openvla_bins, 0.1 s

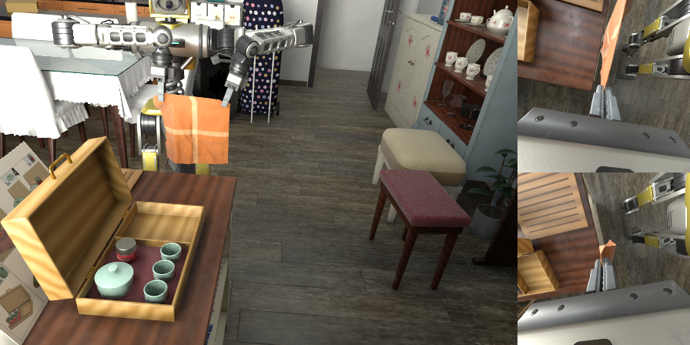R -341 -263 1356, -14 86 48, 4 -48 87, 2. L -118 -244 1354, -39 80 45, 5 -47 88, 3. Base. Camera 726, 6 -87 -48

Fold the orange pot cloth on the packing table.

125 128 128 128 128 128 9 128 128 128 128 128 128 13 128 128 128
